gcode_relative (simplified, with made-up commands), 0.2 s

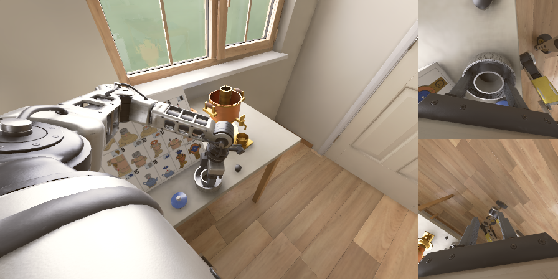R 320 -320 364, 0 0 -100, -73 -68 0, 42. L 338 256 29, -14 14 -98, -71 -71 0, 68. Base. Head 40 45. Camera 102 53 526, 54 46 -70, 65 -76 0

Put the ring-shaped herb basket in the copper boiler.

T2 G91 G1 X-0.1 Y-0.1 Z0.9 A0.0 B0.0 C0.0 S46.7
